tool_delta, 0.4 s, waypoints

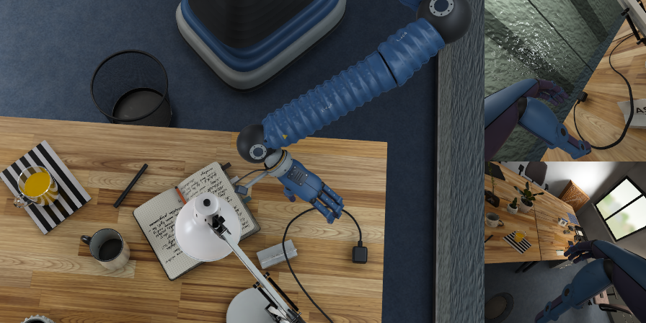R -478 1341 1040, 0 100 0, -77 0 -64, 116, tips 15 -27 139, 23 111 142, 6 111 142, -11 111 137. L 79 1830 525, 25 96 -16, -80 29 52, 95, tips 15 13 141, 23 -97 142, 6 -96 142, -10 -97 137. Camera 2709, -4 94 33, 100 5 0

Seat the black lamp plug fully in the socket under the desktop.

R500500500500500500500 L525419554490513452501t500500500i500500500m500500500r500500500
